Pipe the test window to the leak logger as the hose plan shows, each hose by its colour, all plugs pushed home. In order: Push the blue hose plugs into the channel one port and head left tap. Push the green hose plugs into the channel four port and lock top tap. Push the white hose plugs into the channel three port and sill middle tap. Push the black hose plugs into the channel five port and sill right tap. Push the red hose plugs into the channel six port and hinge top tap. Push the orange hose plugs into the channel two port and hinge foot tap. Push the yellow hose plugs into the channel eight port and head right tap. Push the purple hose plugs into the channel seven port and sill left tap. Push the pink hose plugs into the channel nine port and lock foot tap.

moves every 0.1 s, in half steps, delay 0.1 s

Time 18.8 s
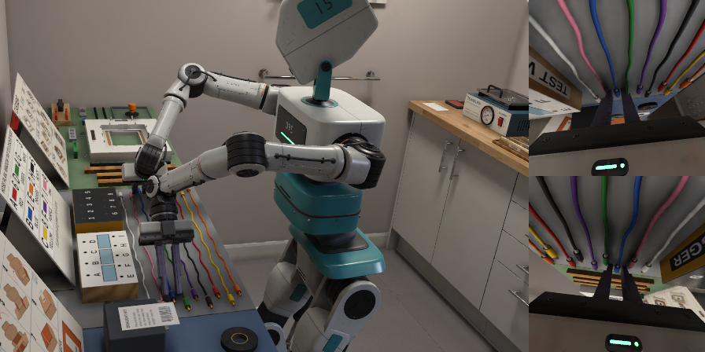C523 R422711687478571567405500469012e457621701 L467711548522571433595500531020e502622557

hold
L500502498
hold
hold
R498488498492502501500 L498490498505498506500
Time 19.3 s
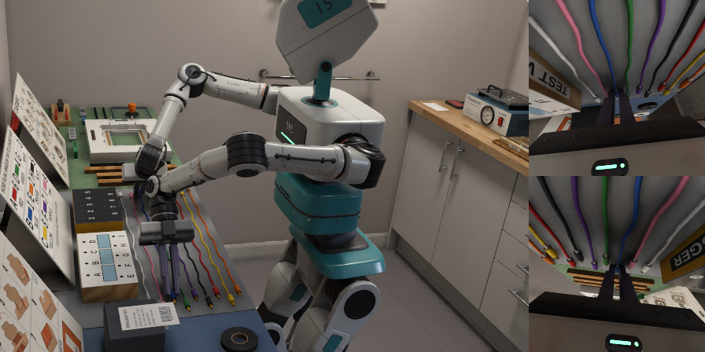C523 R422711687478571567405500469011e457621701 L467711549522571433595500531010e503622557

R498474498484506501500 L498480498511494511500
R498464496476512502500 L498470500518490517500
R497460494470514505500 L498466500522486522500
R497456486466516505500 L494462501526484524500
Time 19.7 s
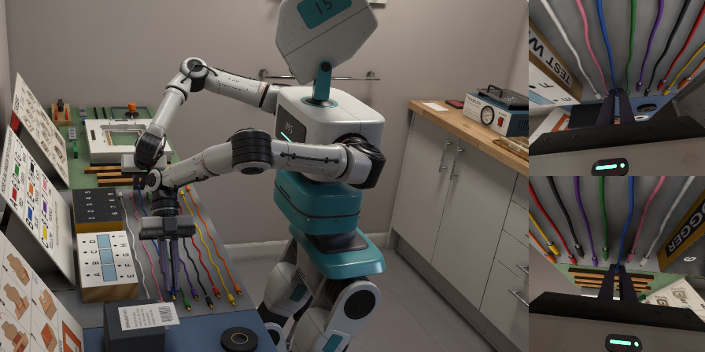C523 R421706687480577560404496473011e458617708 L467707548519577439593505535010e506617551

R494452480464516505500 L490458501526482524500
R491448471464516505500 L484452503526482524500
R489448461466516505500 L478448504524484524500
R485448447466516505500 L470448507524484524500
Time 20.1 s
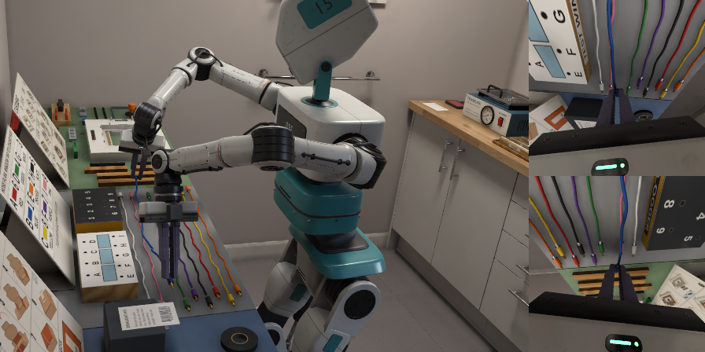C523 R420696682482590539402486487011e462612721 L464698549510590458586514549010e517610539

R480450435464516505500 L460448507526484526500
R477458426464516505500 L449450510526484526500
R475464418464516505500 L439454511524484524500
R472472410464516505500 L431464514524484524500
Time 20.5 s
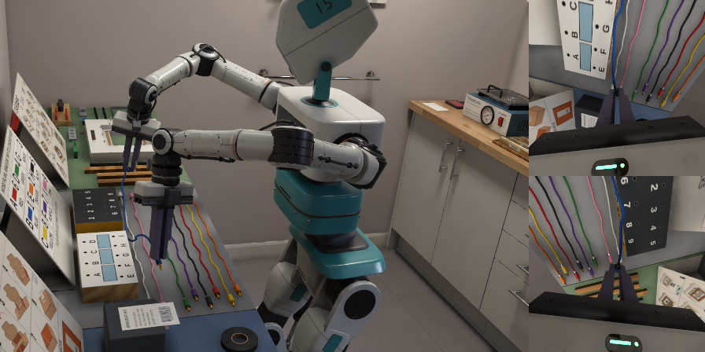C523 R416685669483597516402482504011e464610723 L456687551496597476576519562010e524607532

R472480406464516505500 L425474517524486526500
R470488406464516507500e492506477 L423486519524486526500
R470496408464516507500e492508481 L425496519526484526500e496516498
R470504414464514507500 L427506518526484526500
